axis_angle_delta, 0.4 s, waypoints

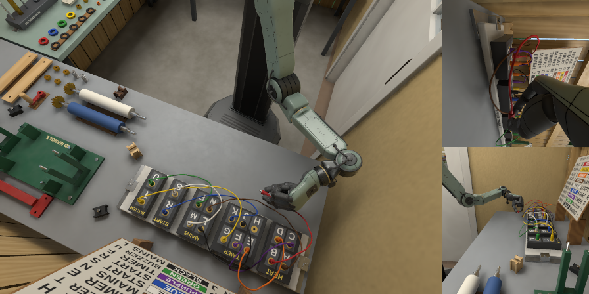R 553 318 86, 22 -81 -55, 97 11 22, 1, tips 20 42 149, 21 71 151, 8 53 81, -14 50 72. Base. Camera 789 249 852, -36 -19 -91, -50 86 2

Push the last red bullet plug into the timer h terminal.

position: 5.4 2.3 -0.2; rotation: 0.12 -0.99 0.04 13.7; gripper: 0.0; thumb: 0.1 0.7 -0.2; index: 0.1 -0.6 -0.2; middle: 0.1 0.0 0.0; ring: 0.0 0.0 0.0
base: 0.0 0.0 0.0
